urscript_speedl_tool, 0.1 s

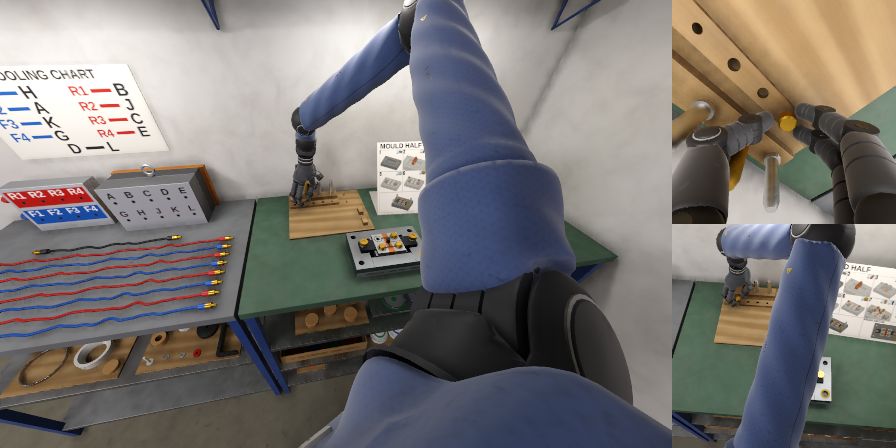R -141 568 833, -11 99 -1, -57 -7 -82, 24, tips 0 -24 177, 15 22 178, -15 22 178. Base. Head -44 40. Camera 609, 0 65 76, 100 0 0

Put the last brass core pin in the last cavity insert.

speedl(in_tool([0.000, 0.000, 0.000, 0.00, 0.00, 0.00]), a=5)
rq_move(230)
set_thumb([0.000, 0.029, -0.005])
set_index([0.000, -0.027, 0.000])
set_middle([0.000, -0.021, -0.001])
set_base([0.000, 0.000, 0.00])
set_head([0.00, 0.00])
